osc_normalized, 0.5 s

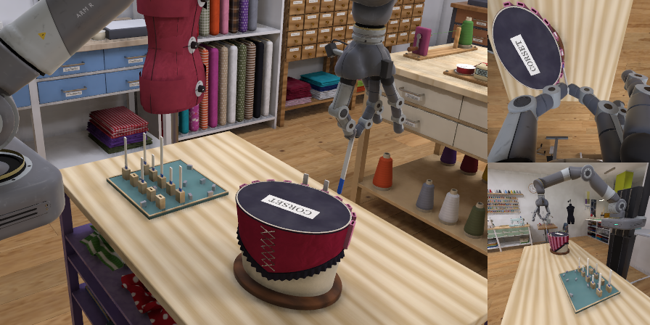R 678 -299 1123, 0 2 -100, 99 -17 0, 0, tips 0 -13 175, 30 95 176, 0 7 177, -30 95 176. Base. Camera -201 -898 1520, 63 65 -42, 73 -68 4

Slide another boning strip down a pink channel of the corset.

[0.007, 0.006, -0.061, -0.012, 0.000, -0.001, 0.99, 0.000, 0.000, 0.000, 0.000, 0.000, 0.000, 0.000, 0.000, 0.000, 0.000, 0.000, 0.000, 0.000, 0.000, 0.000]
